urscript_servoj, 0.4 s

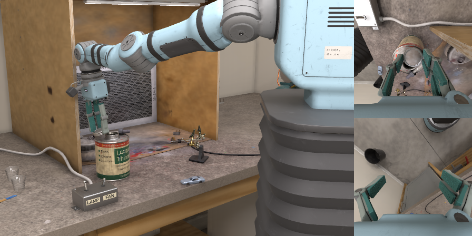R joints 68 21 46 9 -115 -16, 521 -387 1126, 0 0 -100, 0 100 0, 120. L joints 45 58 30 43 -95 -92, 333 623 1025, 5 -11 -99, 72 70 -4, 47. Torso joints 488. Camera -885 244 1353, 97 11 -23, 11 -99 0
servoj([1.1866, 0.3746, 0.8027, 0.1519, -2.0094, -0.2843]) # right
rq_move(0) # right
servoj([0.7877, 1.0140, 0.5312, 0.7554, -1.6509, -1.6144]) # left
rq_move(156) # left
set_torso([0.488])

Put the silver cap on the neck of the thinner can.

servoj([1.1902, 0.3739, 0.7936, 0.1500, -2.0043, -0.2857]) # right
servoj([0.7343, 0.9684, 0.7339, 0.6608, -1.7585, -1.0139]) # left
rq_move(173) # left
